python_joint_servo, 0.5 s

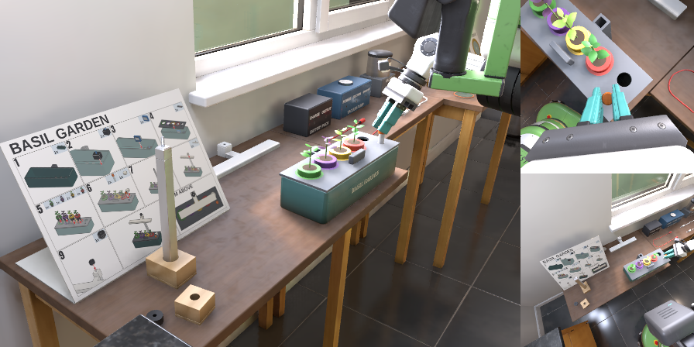R joints 120 74 -87 111 -81 79 -49, 591 -295 138, 39 31 -86, 62 -79 0, 20. Torso joints 347. Base. Camera 423 976 604, 33 -83 -44, -93 -38 2
arm.servo_j([2.101, 1.291, -1.516, 1.941, -1.418, 1.373, -0.863])
arm.gripper.move(0.020)
torso.move(0.347)
base.move(0.000, 0.000, 0.000)

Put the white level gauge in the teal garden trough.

arm.servo_j([2.113, 1.252, -1.565, 1.927, -1.465, 1.348, -0.892])
arm.gripper.move(0.010)
